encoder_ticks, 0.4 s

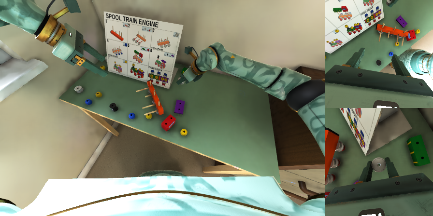R joints 82 36 -77 92 -129 70 -15, 617 -107 64, 32 38 -87, 77 -64 0, 36. L joints 120 62 -97 110 -91 78 -46, 522 212 234, 17 -47 -87, -94 -34 0, 78. Torso joints 212. Base. Camera 191 -1 489, 51 -1 -86, -1 -100 0
2981,2461,1167,3098,575,2849,1876,36,3409,2756,943,3305,1012,2935,1524,78,212,0,0,2048

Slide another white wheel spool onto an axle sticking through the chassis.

3063,2423,1167,3185,527,2958,1997,0,3409,2756,942,3305,1012,2935,1524,78,212,0,0,2048
